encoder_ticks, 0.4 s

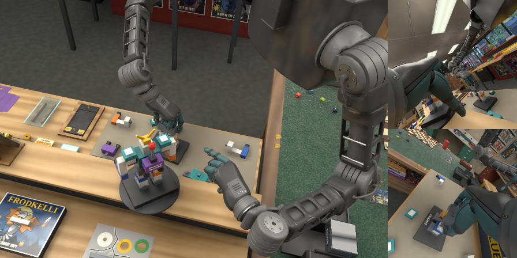R joints 67 46 -96 108 -75 61 101, 354 -99 125, 0 0 -100, -63 78 0, 40, tips 15 8 124, 14 81 125, 6 44 63, -10 42 56. L joints -12 19 14 113 109 -91 -75, 354 186 242, 6 -76 -64, -6 64 -76, 72, tips 15 12 123, 15 -106 124, 6 -43 75, -10 -40 67. Torso joints 498. Base. Camera 671 592 979, -34 -57 -75, -89 46 6
2813,2575,954,3271,1196,2746,3199,40,15,8,124,14,81,125,6,44,63,-10,42,56,1912,2264,2211,3339,3287,1013,1199,72,15,12,123,15,-106,124,6,-43,75,-10,-40,67,498,0,0,2048

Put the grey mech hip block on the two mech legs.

2805,2570,951,3262,1192,2741,3193,25,16,27,123,16,63,123,6,44,63,-10,42,56,1912,2264,2211,3339,3287,1013,1199,72,15,12,123,16,-106,124,6,-43,74,-10,-40,67,498,0,0,2048
